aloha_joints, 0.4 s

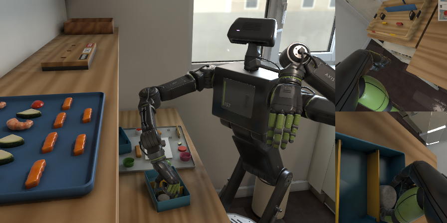R joints 78 18 -93 75 102 -53 -78, 524 30 33, 37 4 -93, -47 87 -15, 28, tips 15 17 124, 15 76 125, 6 44 69, -10 41 61, -22 40 55. L joints 110 70 -63 122 83 -116 68, 376 335 374, -1 1 -100, -90 -43 0, 96, tips 15 12 123, 21 -106 124, 4 -106 125, -13 -107 122, -28 -104 102. Torso joints 454. Base. Camera 1046 678 740, -59 -71 -40, -77 64 0
[1.914, 1.218, -1.094, 2.133, 1.444, -2.023, 1.196, 1.00, 0.015, 0.012, 0.123, 0.021, -0.106, 0.124, 0.004, -0.106, 0.125, -0.013, -0.107, 0.122, -0.028, -0.104, 0.102, 1.360, 0.313, -1.621, 1.305, 1.776, -0.918, -1.355, 0.29, 0.015, 0.017, 0.124, 0.015, 0.076, 0.125, 0.006, 0.044, 0.069, -0.010, 0.041, 0.061, -0.022, 0.040, 0.055, 0.454, 0.000, 0.000, 0.000]

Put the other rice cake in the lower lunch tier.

[1.914, 1.218, -1.094, 2.134, 1.444, -2.024, 1.196, 1.00, 0.015, 0.012, 0.123, 0.021, -0.106, 0.124, 0.004, -0.106, 0.125, -0.013, -0.107, 0.122, -0.028, -0.104, 0.102, 1.433, 0.340, -1.585, 1.365, 1.787, -0.983, -1.267, 0.36, 0.015, 0.012, 0.124, 0.015, 0.081, 0.125, 0.006, 0.044, 0.072, -0.010, 0.041, 0.063, -0.022, 0.040, 0.057, 0.454, 0.000, 0.000, -0.001]
